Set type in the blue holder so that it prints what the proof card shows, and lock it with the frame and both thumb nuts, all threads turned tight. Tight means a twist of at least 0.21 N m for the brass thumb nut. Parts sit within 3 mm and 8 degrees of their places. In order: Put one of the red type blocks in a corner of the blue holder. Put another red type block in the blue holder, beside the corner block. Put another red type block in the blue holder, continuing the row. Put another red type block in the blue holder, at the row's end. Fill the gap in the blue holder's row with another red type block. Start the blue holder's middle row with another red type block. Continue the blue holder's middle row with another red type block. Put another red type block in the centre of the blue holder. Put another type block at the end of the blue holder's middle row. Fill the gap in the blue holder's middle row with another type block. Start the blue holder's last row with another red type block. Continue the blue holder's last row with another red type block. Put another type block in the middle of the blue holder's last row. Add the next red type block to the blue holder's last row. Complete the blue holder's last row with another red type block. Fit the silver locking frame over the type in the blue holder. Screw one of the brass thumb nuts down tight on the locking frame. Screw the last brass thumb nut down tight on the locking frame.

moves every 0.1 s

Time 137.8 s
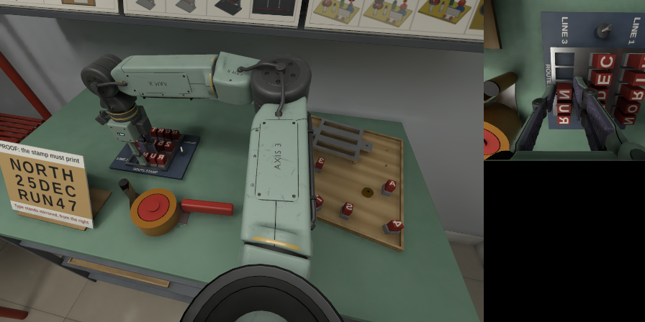C550 R426622360500600500518500598033e513554335 E512549

hold
hold
R500494500
R500483500
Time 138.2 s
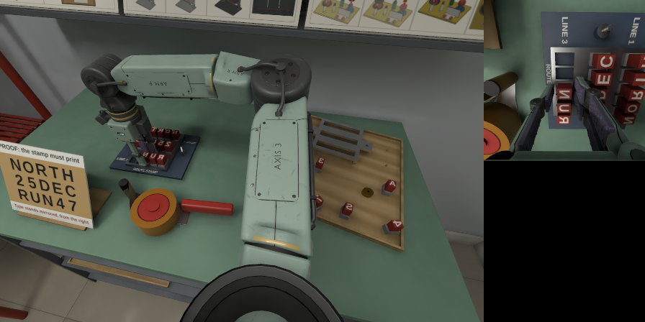C550 R426621360500600500518500598034e513553335 E512549

R509475498500503500500
R525473492500506500500
R543479486500510500500e542488486
R555489482499514500500e555501484
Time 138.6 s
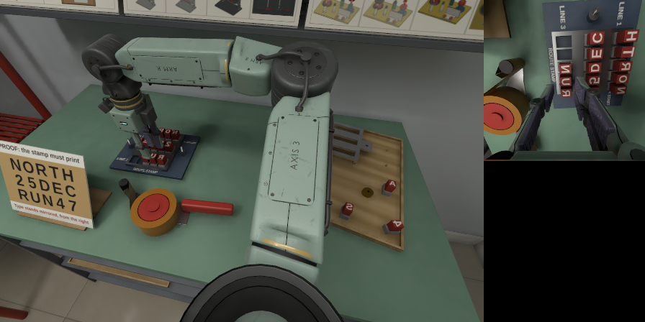C550 R436610357500600501526500597034e523548331 E512549

R562496480499516500500e560505479
R564499479499516499500e560501472
R565500478499516499500
R566501478499516499500
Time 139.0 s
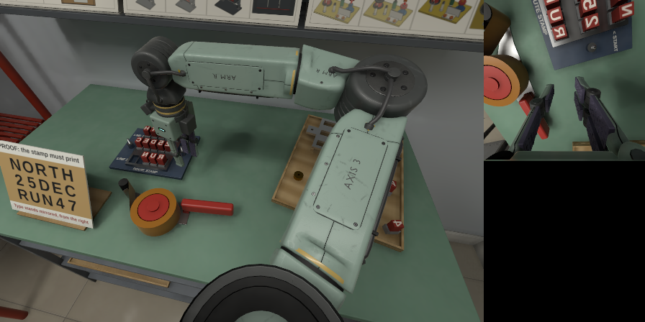C550 R463609348500600501548500588034e549548319 E512549

R564501479499516500500
R564500479499516500500
R565500478499517499500
R566501478499517499500
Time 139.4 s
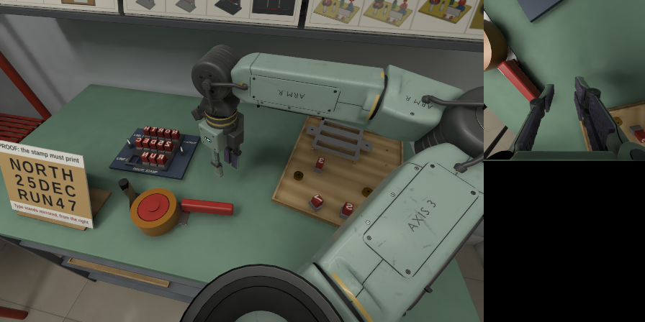C550 R490609340500600501567500574034e570548298 E512549

R566501479499516500500
R566500479499516500500
R565500478499516499500
R564500478499516499500
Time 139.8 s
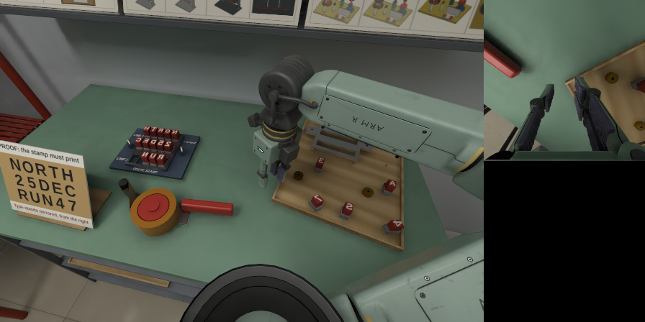C550 R518609331500600500583500556034e584551269 E512549

R564500479499516499500
R565500479500516500500e505504435
R566501479500517500500
R566500479500517499500
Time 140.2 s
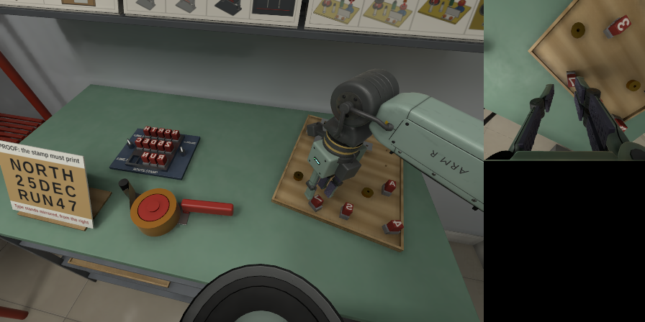C550 R545610322499600501594501535034e588554242 E512549

R565500479499516499500
R564500479499516499500
R563501479500516499500
R556502481500514499500
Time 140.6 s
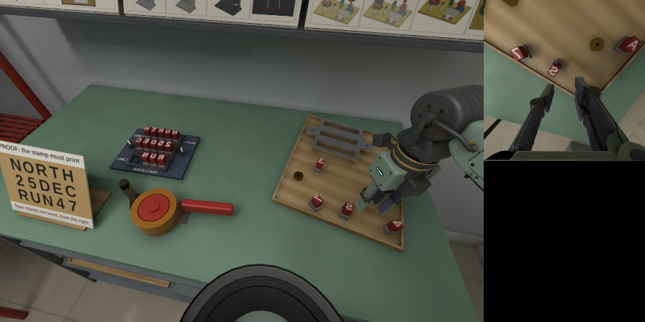C550 R572610313499600500599501512034e585557223 E512549

R546505485500511499500
R535509490499508499500
R519508494499505499500
R508504498
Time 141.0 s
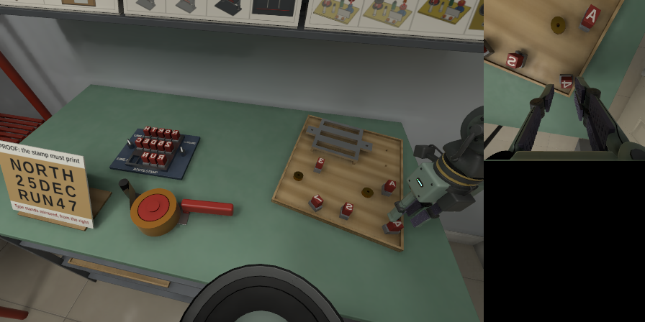C550 R587612308500600500600500499034e584559218 E512549

R502501500
hold
hold
R500509500
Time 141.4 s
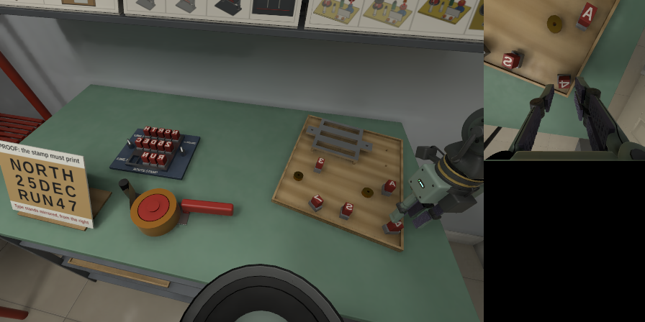C550 R587613308500600500600500499034e584559218 E512549

R500517500501499500500
R501521500
R500519499
R500514500
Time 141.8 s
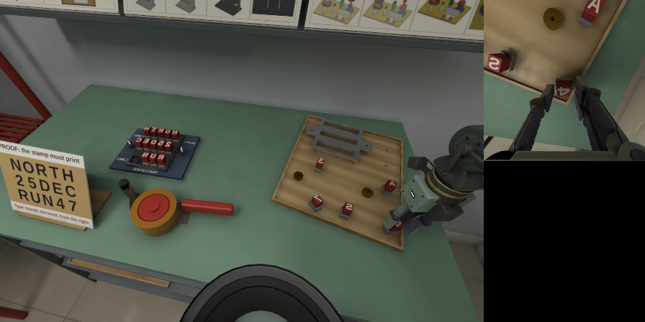C550 R587621308500600500600500500034e584563217 E512549

R500509500
R500504500
hold
R500500500
hold
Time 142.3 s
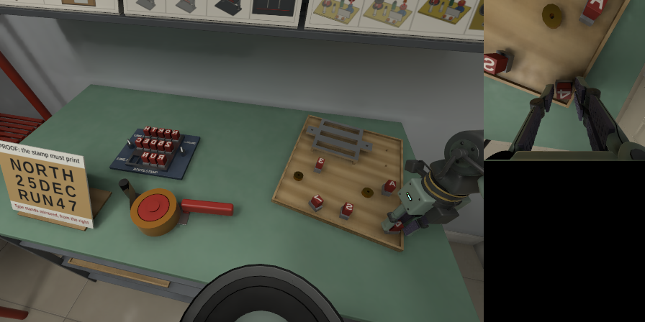C550 R587623308500600500600500500034e584564217 E512549

R500500500500500500483
hold
hold
hold
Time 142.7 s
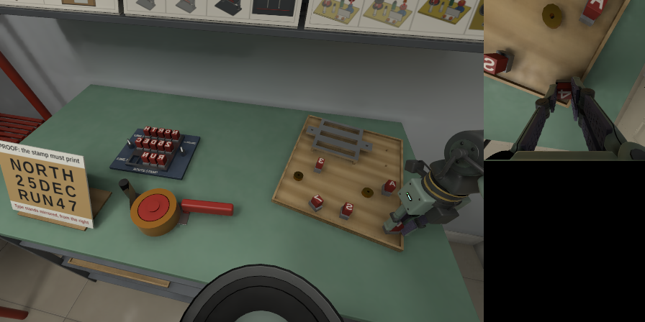C550 R587623308500600500600500500022e584564217 E512549

hold
hold
R500498500500500500494
R500489500
R499478501
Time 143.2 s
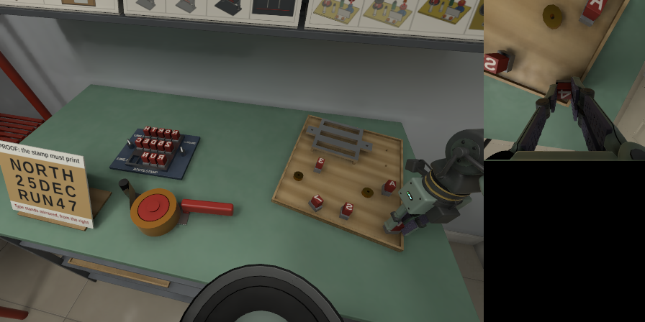C550 R587621308500600500600500500021e584563217 E512549

R495466502500499500500
R486461504499497501500
R466471511499492501500
R448488518500487500500
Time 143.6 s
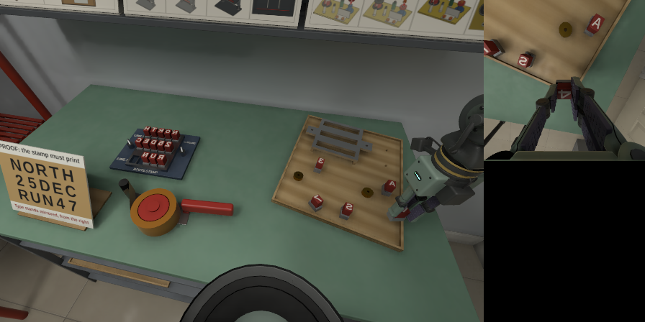C550 R580607310500600500600500505021e584556220 E512549

R438498521500485500500
R437500521500485501500
R435500521500485501500
R435501521500484501500
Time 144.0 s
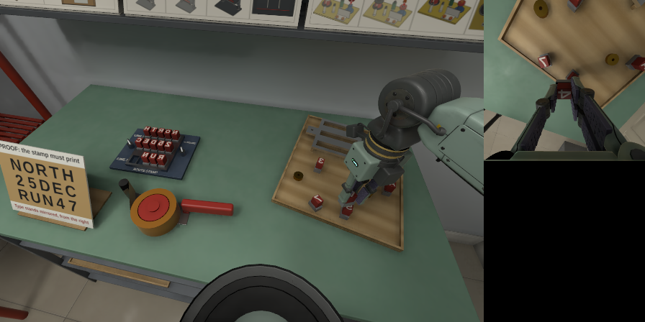C550 R554606319501600500596499527021e586552235 E512549

R436502521500485501500
R436501521500485501500
R436501521500485501500
R437501521501485501500
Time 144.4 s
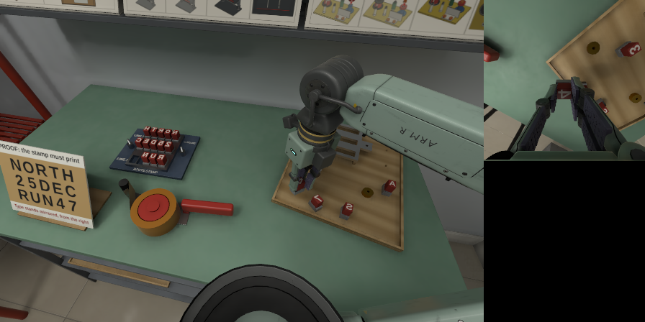C550 R527607327501600499588500548021e585547259 E512549

R437501521501485501500
R436501521500484501500e480506570
R436501521500484501500e475515573
R435502522500485501500e467510569
